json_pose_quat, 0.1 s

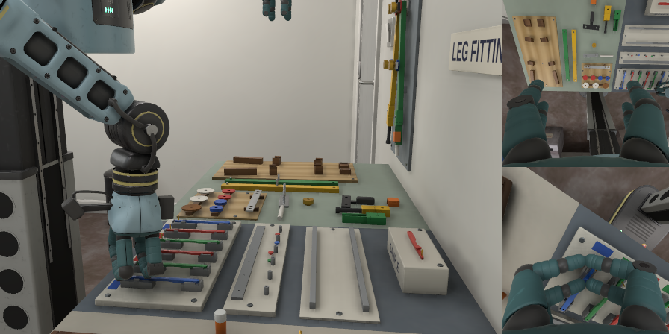R 269 -371 10, -8 -4 -100, -52 86 0, 0, tips 19 -7 108, 19 6 109, -19 8 109, -19 -8 109. L 434 125 409, 0 0 -100, 0 -100 0, 112, tips 19 66 131, 19 -66 131, -19 -66 131, -19 66 131. Base. Camera 515 -957 316, -13 97 -23, 99 13 -1
{"right": {"position": [0.269, -0.371, 0.010], "rotation": [0.042, 0.269, -0.962, 0.011], "gripper": 0.000, "thumb": [0.019, -0.007, 0.108], "index": [0.019, 0.006, 0.109], "middle": [-0.019, 0.008, 0.109], "ring": [-0.019, -0.008, 0.109]}, "left": {"position": [0.434, 0.125, 0.409], "rotation": [0.001, -1.000, 0.000, 0.001], "gripper": 0.112, "thumb": [0.019, 0.066, 0.131], "index": [0.019, -0.066, 0.131], "middle": [-0.019, -0.066, 0.131], "ring": [-0.019, 0.066, 0.131]}, "base": [0.000, 0.000, 0.000]}

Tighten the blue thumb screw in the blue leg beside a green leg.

{"right": {"position": [0.266, -0.358, 0.009], "rotation": [0.044, -0.053, -0.998, -0.003], "thumb": [0.019, -0.006, 0.108], "index": [0.019, 0.005, 0.108], "middle": [-0.019, 0.006, 0.108], "ring": [-0.019, -0.006, 0.108]}}
